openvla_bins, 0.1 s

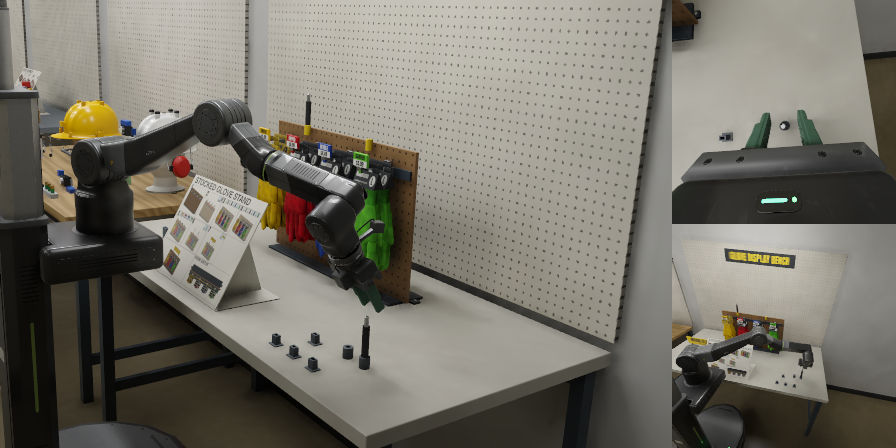R 75 165 1631, 39 76 52, 58 23 -78, 38. Base. Camera 718, 4 -97 -25

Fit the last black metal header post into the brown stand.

128 130 128 128 128 128 88 128 128 128
